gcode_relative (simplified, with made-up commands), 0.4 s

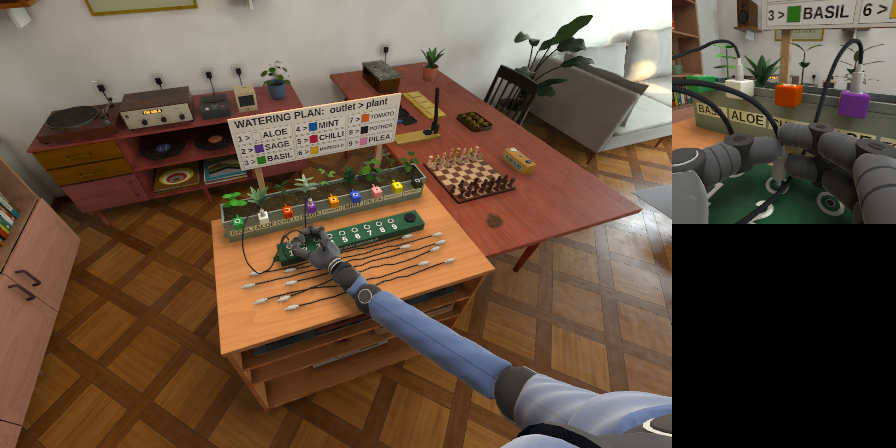R 884 1 82, 86 51 -6, 51 -86 0, 0, tips 0 -14 159, 15 4 160, -15 11 160. Base. Camera 135 -17 920, 68 -10 -73, -14 -99 0

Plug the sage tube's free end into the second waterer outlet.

G4 P0
